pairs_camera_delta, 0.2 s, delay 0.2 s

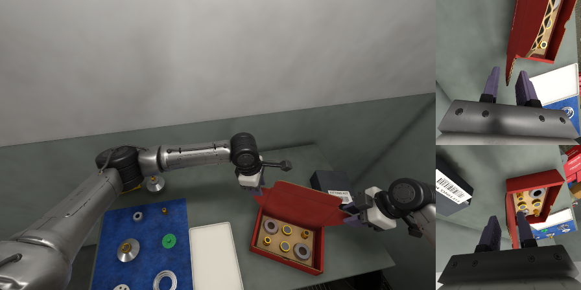R 389 206 600, -32 53 79, -34 71 -61, 30. L 126 135 662, 33 70 64, -33 72 -62, 30. Base. Camera 768, 0 -65 -76

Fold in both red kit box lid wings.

R: position x=-4 y=+7 z=+10 rotation rx=+0.1 ry=+0.0 rz=+0.0 grip=-30 | L: position x=+4 y=+9 z=+8 rotation rx=+0.1 ry=-0.2 rz=-0.3 grip=-30 | base forward=+0 left=+0 turn_left=+0.0
